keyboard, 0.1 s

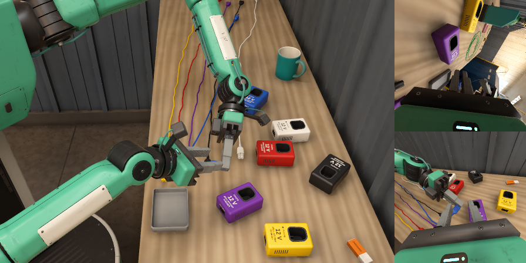R 29 632 598, 75 46 48, 54 1 -84, 40. L 67 691 633, -14 44 -89, 9 -89 -45, 7. Camera 795, 0 68 74, 100 0 0

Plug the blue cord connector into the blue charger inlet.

L> a1 r2 s1 k1 q2 x7
